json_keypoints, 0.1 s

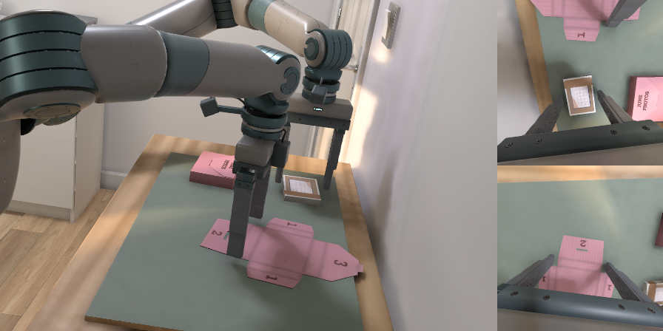R 535 239 32, 0 0 -100, -31 95 0, 128. L 514 482 39, 0 0 -100, -86 -51 0, 85. Base. Camera 925 -502 486, -44 81 -38, 84 52 14
{"right": {"points": [535.5, 238.6, 152.2, 558.5, 168.5, 32.1, 512.4, 309.1, 32.3]}, "left": {"points": [514.1, 482.4, 159.5, 469.1, 455.7, 39.5, 559.1, 509.2, 39.5]}, "base": [0.0, 0.0, 0.000]}

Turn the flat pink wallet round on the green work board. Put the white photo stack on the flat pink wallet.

{"right": {"points": [536.4, 239.4, 140.0, 559.1, 169.2, 19.9, 513.3, 310.0, 20.2]}, "left": {"points": [514.1, 482.9, 146.5, 472.8, 458.3, 26.6, 555.1, 507.1, 26.4]}}
